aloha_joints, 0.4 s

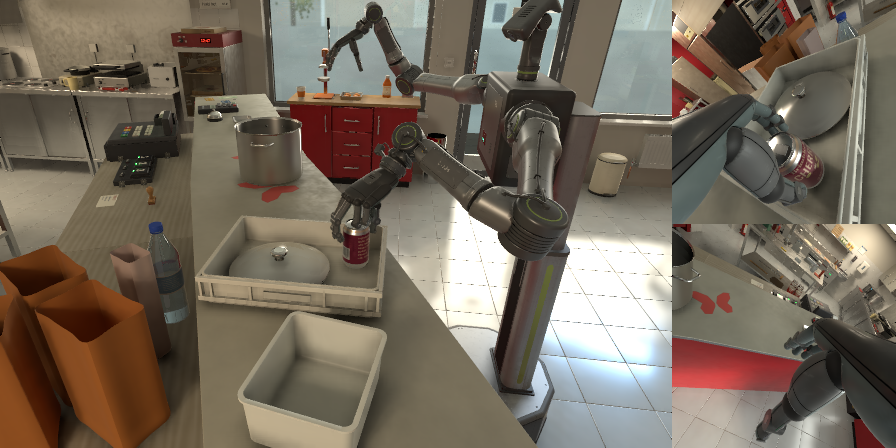R joints 65 58 86 55 -114 14, 689 -495 327, 0 0 -100, 100 0 0, 114, tips 18 -13 147, 25 124 148, 5 125 149, -15 125 145, -33 123 122. L joints 15 77 128 46 -99 73, 527 560 99, 8 6 -99, -76 -64 -10, 84, tips 18 -5 148, 29 -106 149, 8 -106 149, -12 -48 78, -25 -47 71. Torso joints 872. Camera 445 1490 607, 12 -88 -46, -99 -14 0
[0.260, 1.347, 2.236, 0.803, -1.736, 1.274, 0.73, 0.018, -0.005, 0.148, 0.029, -0.106, 0.149, 0.008, -0.106, 0.149, -0.012, -0.048, 0.078, -0.025, -0.047, 0.071, 1.133, 1.013, 1.508, 0.954, -1.986, 0.245, 1.00, 0.018, -0.013, 0.147, 0.025, 0.124, 0.148, 0.005, 0.125, 0.149, -0.015, 0.125, 0.145, -0.033, 0.123, 0.122, 0.872]

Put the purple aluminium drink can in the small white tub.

[0.260, 1.348, 2.236, 0.802, -1.736, 1.274, 0.62, 0.018, -0.012, 0.148, 0.028, -0.099, 0.149, 0.008, -0.099, 0.149, -0.012, -0.048, 0.078, -0.025, -0.047, 0.071, 1.133, 1.013, 1.508, 0.954, -1.986, 0.245, 1.00, 0.018, -0.013, 0.147, 0.025, 0.124, 0.148, 0.005, 0.125, 0.149, -0.015, 0.125, 0.145, -0.033, 0.123, 0.122, 0.872]
